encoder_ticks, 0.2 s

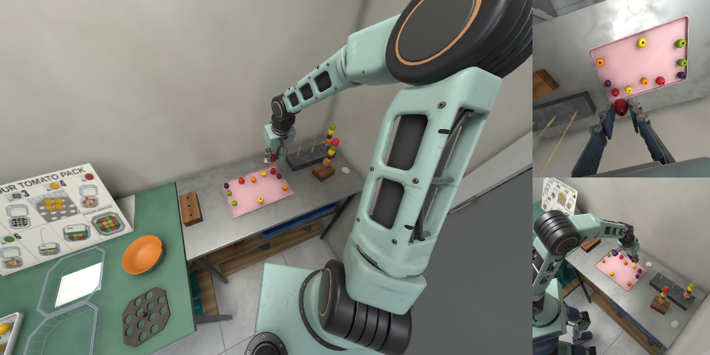R joints 9 30 35 110 -28 33 12, 523 189 174, 22 13 -97, -50 87 0, 29. Torso joints 407. Camera -6 145 716, 60 8 -79, 14 -99 0
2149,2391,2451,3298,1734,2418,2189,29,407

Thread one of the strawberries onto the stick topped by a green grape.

2242,2402,2501,3243,1749,2479,2108,25,407
